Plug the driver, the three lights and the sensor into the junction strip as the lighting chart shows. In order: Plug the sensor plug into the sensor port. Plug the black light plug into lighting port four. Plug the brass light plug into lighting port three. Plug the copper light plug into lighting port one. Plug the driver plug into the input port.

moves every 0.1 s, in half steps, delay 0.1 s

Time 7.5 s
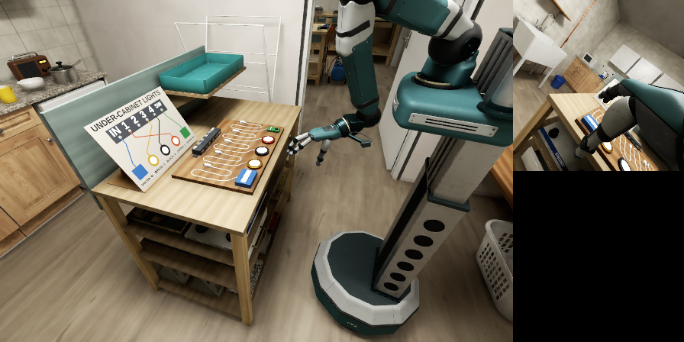C538 R539615417453588490413452490096t515488623i521606624m504606625e558500424

hold
B500500504
B500500515
B500500530
R501500498 B500500544
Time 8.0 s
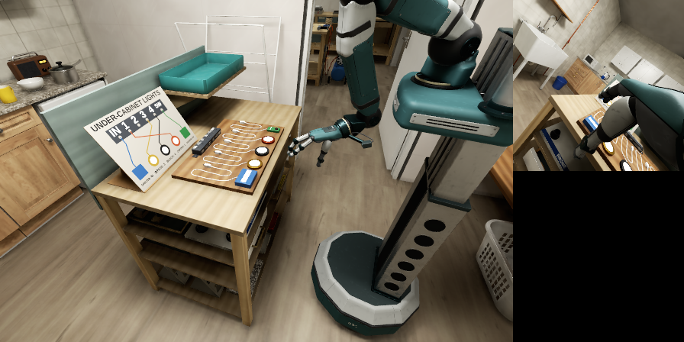C538 R539615414453588489413452488096t515488623i521606624m504606625e558500423

B500500556
R501500498 B500500566
B500500572
B500500575
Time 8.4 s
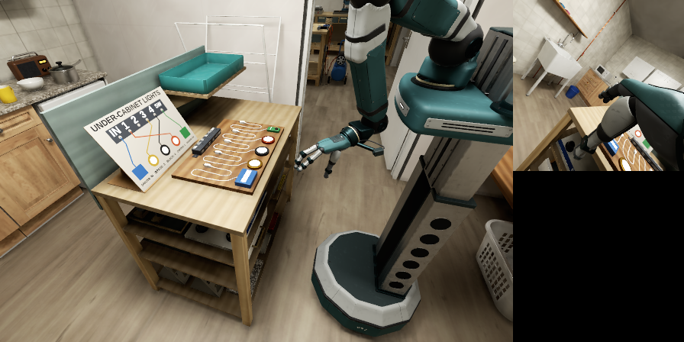C538 R543616395456588481416452473096t515488623i521606624m504606625e560500409

R500500500500500500500 B500500575
B500500572
B500500565
B500500556
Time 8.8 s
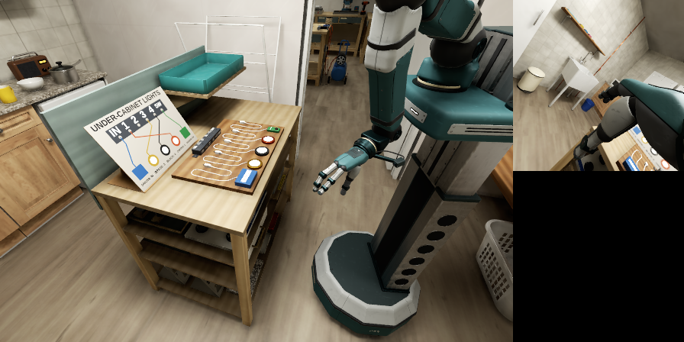C538 R553616374461588472424452456096t515488623i521606624m504606625e567500390

B500500544
B500500530
R499500502 B500500515
B503500508
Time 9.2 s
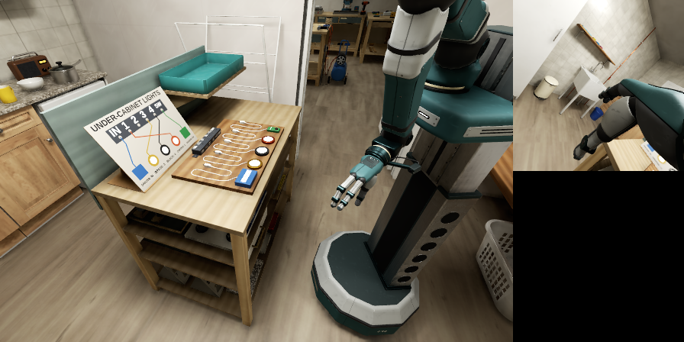C538 R560616363465588468430452447096t515488623i521606624m504606625e573500379

R499500502 B509500514
B518500528
R498500499 B527501543
B535502555
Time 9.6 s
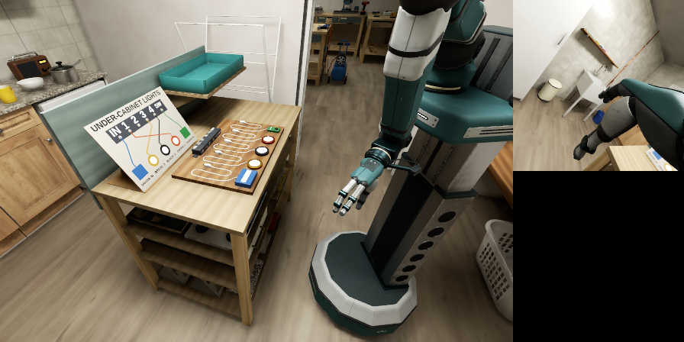C538 R559615358466588466433452444096t515488623i521606624m504606625e571500375

R499500497 B540502564
B544503569
B547503575
B549503576
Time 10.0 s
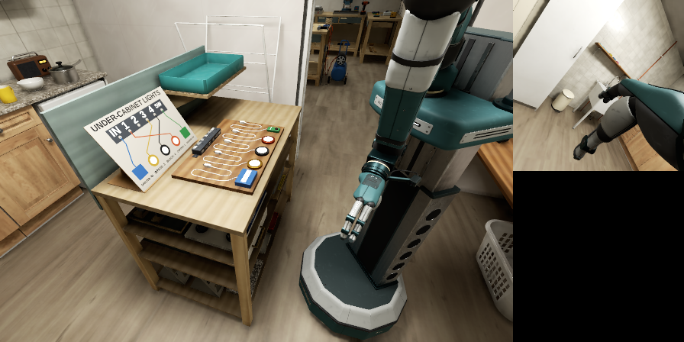C538 R557615339474588460445452431096t515488623i521606624m504606625e566500360

B548503575
B546503573
B542503567
B536502556
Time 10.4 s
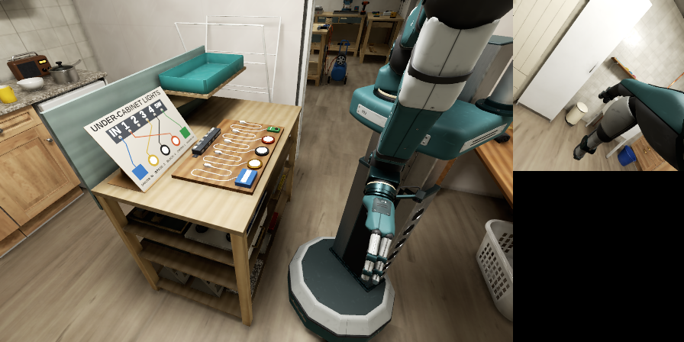C538 R559615321482588456459452422096t515488623i521606624m504606625e564500341

B529502544
B521501533
R501500503 B512501519
hold
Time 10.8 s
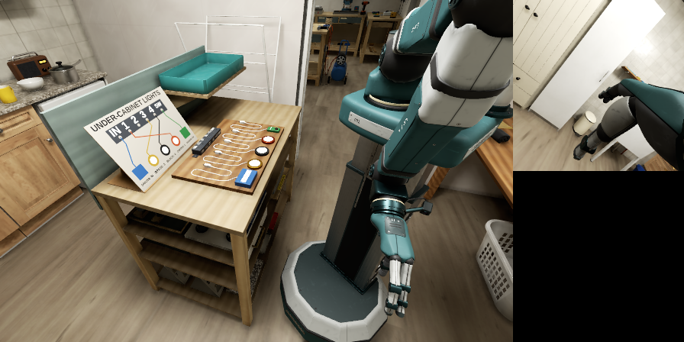C538 R562616307489588454471452417096t515488623i521606624m504606625e564500328

R498498504
R499498502
hold
hold
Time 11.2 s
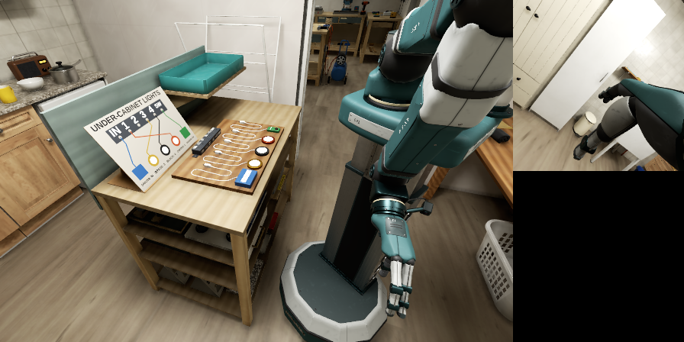C538 R562615307489588453471452417096t515488623i521606624m504606625e564500327

hold
hold
hold
Ri498500500m500487500
Ri496500500m500461491
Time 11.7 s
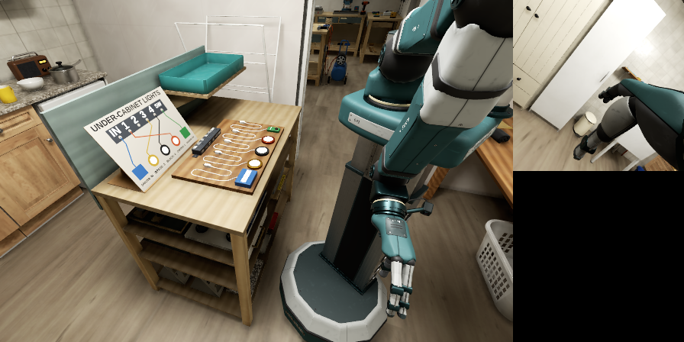C538 R562615307489588453471452417096t515488623i521606624m504606625e564500327

Ri495500500m501443468
Rm502452453
Rm502475459
hold
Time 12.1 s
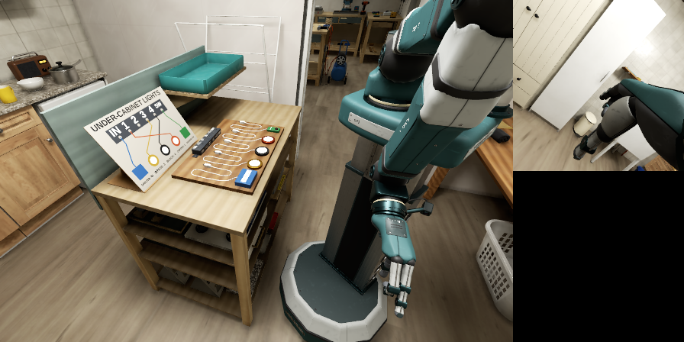C538 R562615307489588453471452417078t515488623i517605624m505558607e564500327

Ri499502499m501499492
hold
R489500499498504499500t500509501i499490501m500500499
R466498497497512496500t500512502i500487501
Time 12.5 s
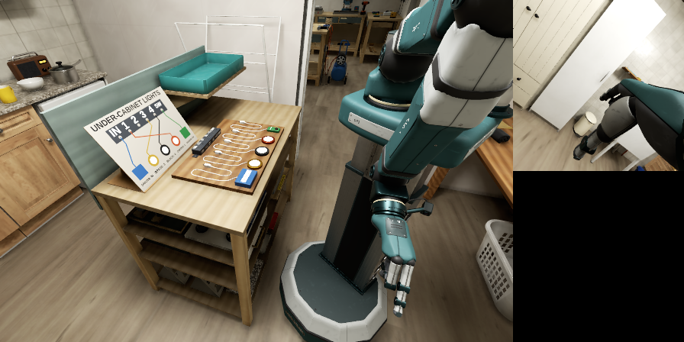C538 R562615307489588453471452417071t515488623i515603625m507544575e564500327

R440496495495520493500t500514501
R417494497492528489500t500512500i500490499
R402494501490532488500t500510500i500490500
R393494505490534488500t500511500i500489500
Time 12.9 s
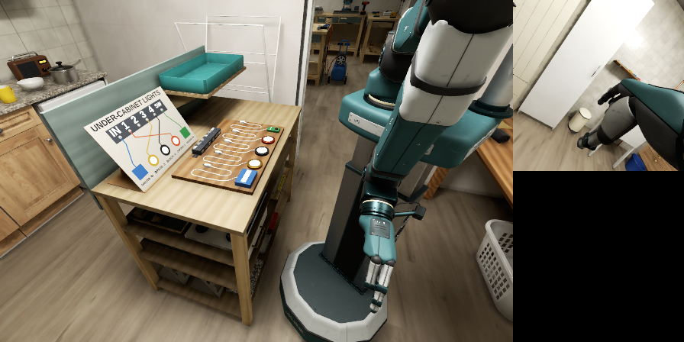C538 R551615306487587452458451423049t515503625i515589626m506544575e556499330

R389494513490536488500t500511500i500488500
R388492519489534490500t500510500i500489500
R389492526488534492500t500509500i500495500
R393492532488534492500t500499500i500498500
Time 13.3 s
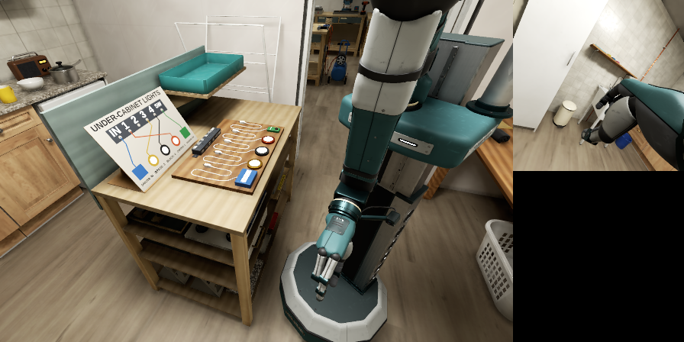C538 R529613307482584449437450440029t515515625i515575625m506544575e543498338

R394492539488532492500t501508499i501489498m500500498
R396492545490532493500t500504500i500498500m500499500
R398492550487532494500t500510498i500491498m500500499
R401494556487532494500t499501500i499504501m500500501
